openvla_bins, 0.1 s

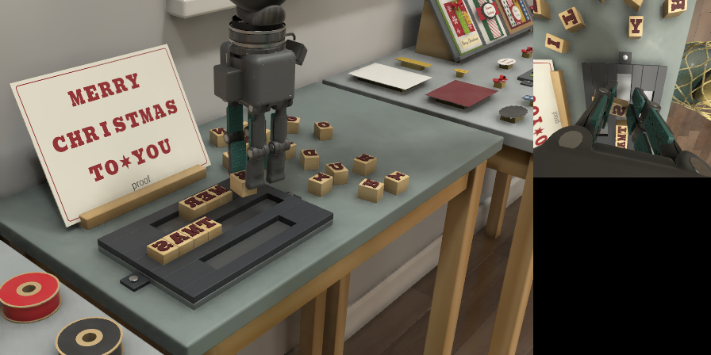R -13 -16 834, -1 89 45, 56 38 -74, 27. Camera 1195, 2 -89 -45

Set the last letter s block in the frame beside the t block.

122 133 122 129 116 122 0
